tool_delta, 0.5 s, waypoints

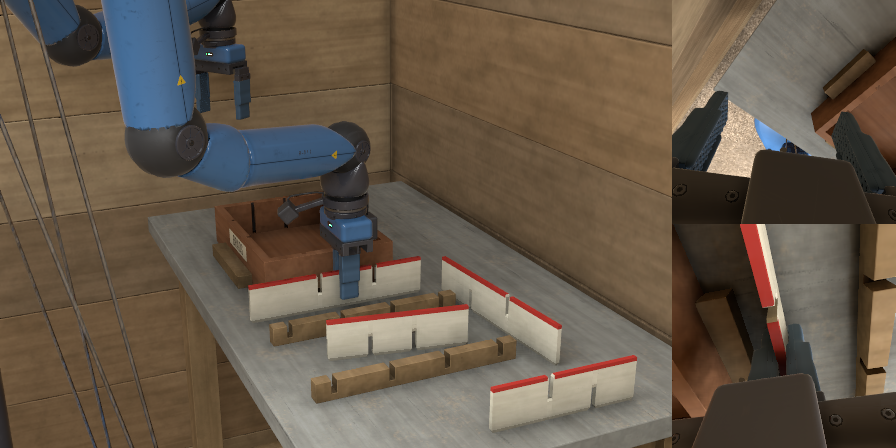R 5 572 1293, 0 100 0, 37 0 -93, 10. L -224 384 1723, 0 100 0, 79 0 -62, 94. Base. Camera 601, -1 34 94, 100 2 0

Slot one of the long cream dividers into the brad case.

R499493430500500498490 L500500500 B500500500
